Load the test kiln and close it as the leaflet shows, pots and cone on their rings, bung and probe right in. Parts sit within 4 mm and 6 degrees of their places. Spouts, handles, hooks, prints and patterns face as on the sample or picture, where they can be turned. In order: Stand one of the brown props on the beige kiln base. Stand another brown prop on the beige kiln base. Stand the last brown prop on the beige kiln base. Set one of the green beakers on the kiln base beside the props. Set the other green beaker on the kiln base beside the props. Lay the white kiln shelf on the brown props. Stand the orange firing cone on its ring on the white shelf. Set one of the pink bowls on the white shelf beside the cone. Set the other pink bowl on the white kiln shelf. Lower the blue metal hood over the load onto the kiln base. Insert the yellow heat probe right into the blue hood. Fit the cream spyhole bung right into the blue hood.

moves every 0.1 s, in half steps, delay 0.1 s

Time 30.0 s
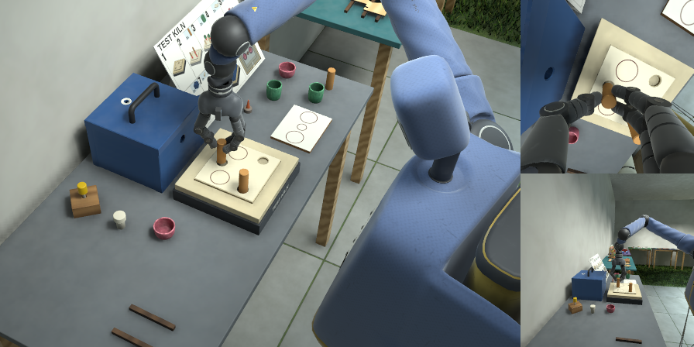C547 R492809563501600500600499492014t500481676i515516678m485517678e581686614

R503518497t500508497i500493498m500494498
Rt500503499i500498499m500498499
R501504498t500499500i500501500m500501500
Rt500498500i500502500m500502500
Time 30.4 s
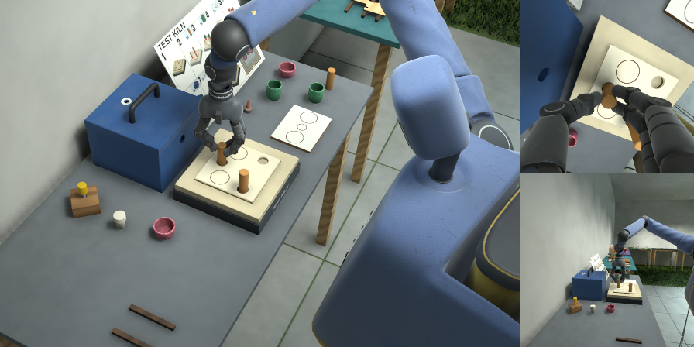C547 R493812563501600500600499492015t500480676i515517678m485518678e580688615

Rt500497500i500503500m500503500
Rt500496500i500504500m500504500
Rt500493500i500509500m500508500
hold
Ri500505500
